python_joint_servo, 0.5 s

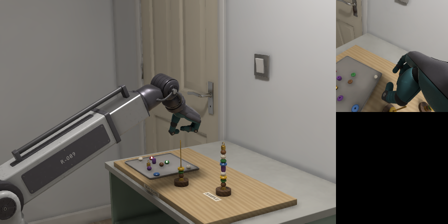R joints -9 112 97 13 -73 12, 683 170 175, -2 34 -94, 100 6 0, 12, tips 18 26 104, 18 69 106, 6 36 86, -9 31 78, -18 32 69. Torso joints 481. Base. Camera -90 -1268 615, 44 87 -22, 89 -45 -3
arm.servo_j([-0.148, 1.957, 0.097, 0.235, -1.275, 0.217])
arm.gripper.move(0.012)
arm.move_thumb(0.018, 0.026, 0.104)
arm.move_index(0.018, 0.069, 0.106)
arm.move_middle(0.006, 0.036, 0.086)
arm.move_ring(-0.009, 0.031, 0.078)
arm.move_little(-0.018, 0.032, 0.069)
torso.move(0.481)
base.move(0.000, 0.000, 0.000)

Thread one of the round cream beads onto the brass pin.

arm.servo_j([-0.308, 1.784, 0.109, -0.100, -1.073, 0.703])
arm.move_thumb(0.017, 0.026, 0.105)
arm.move_index(0.018, 0.068, 0.105)
arm.move_middle(0.006, 0.036, 0.087)
arm.move_ring(-0.009, 0.031, 0.077)
arm.move_little(-0.018, 0.032, 0.070)
